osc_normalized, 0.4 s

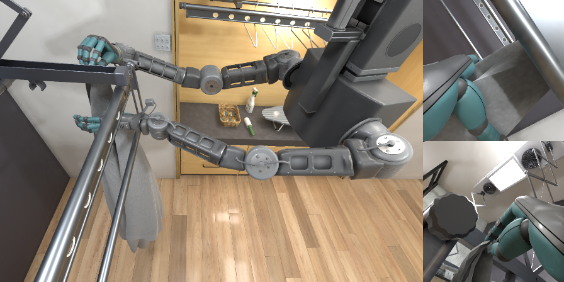R 762 -199 1689, 45 87 -18, 9 16 98, 0, tips 14 37 124, 22 51 126, 5 41 120, -12 43 118. L 781 -220 1527, 46 -89 0, -89 -46 1, 96, tips 16 36 106, 21 -130 107, 4 -131 108, -13 -131 104. Base. Camera 640 429 2015, -28 -62 -73, -95 31 11

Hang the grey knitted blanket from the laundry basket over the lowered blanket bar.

[0.000, 0.000, 0.000, 0.000, 0.000, 0.000, 1.00, 0.000, 0.000, 0.000, 0.000, 0.000, 0.000, 0.000, 0.000, 0.000, 0.000, 0.000, 0.000, 0.004, -0.007, 0.000, 0.000, 0.000, 0.000, -1.00, -0.002, -0.023, 0.031, 0.000, 0.031, 0.031, 0.000, 0.031, 0.031, 0.000, 0.031, 0.031, 0.000, 0.000, 0.000]
